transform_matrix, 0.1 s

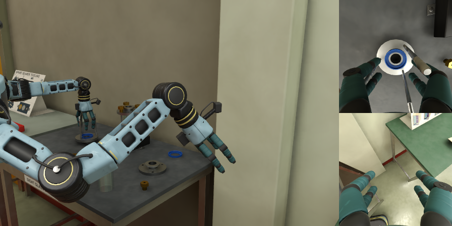R 634 -429 267, 60 -10 -79, -15 -99 0, 84, tips 19 -50 131, 19 50 131, -19 50 131, -19 -50 131. L 460 561 93, 0 0 -100, 26 -97 0, 63, tips 19 41 131, 19 -38 131, -19 -39 131, -19 38 131. Base. Camera 174 -1127 617, 40 88 -27, 91 -41 0
right matrix: 0.784 -0.154 0.602 0.634 -0.120 -0.988 -0.096 -0.429 0.610 0.003 -0.793 0.267; gripper: 0.084; thumb: 0.019 -0.050 0.131; index: 0.019 0.050 0.131; middle: -0.019 0.050 0.131; ring: -0.019 -0.050 0.131
left matrix: 0.966 0.259 0.004 0.460 0.259 -0.966 0.002 0.561 0.004 -0.001 -1.000 0.093; gripper: 0.063; thumb: 0.019 0.041 0.131; index: 0.019 -0.038 0.131; middle: -0.019 -0.039 0.131; ring: -0.019 0.038 0.131
base: 0.000 0.000 0.000

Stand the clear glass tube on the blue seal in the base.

right matrix: 0.784 -0.153 0.601 0.634 -0.120 -0.988 -0.095 -0.429 0.609 0.002 -0.793 0.267; thumb: 0.019 -0.049 0.131; middle: -0.019 0.051 0.132
left matrix: 0.966 0.259 0.000 0.459 0.259 -0.966 -0.001 0.555 0.000 0.001 -1.000 0.166; gripper: 0.070; thumb: 0.019 0.043 0.131; index: 0.019 -0.043 0.131; middle: -0.019 -0.043 0.131; ring: -0.019 0.043 0.131
